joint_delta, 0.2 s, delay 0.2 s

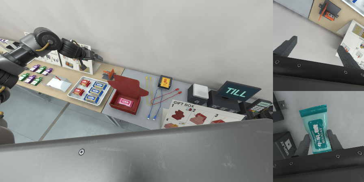R joints 42 80 -113 51 -24 24 12, 182 -823 78, -3 -8 -100, -94 34 0, 47. L joints 78 41 -73 92 -64 -25 121, 684 252 353, 57 -21 -79, 19 97 -12, 110. Torso joints 937. Base. Camera 117 -6 798, 52 -5 -85, -9 -100 0

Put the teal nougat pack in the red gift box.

R508507501507490498494499 L500500500500500500500500
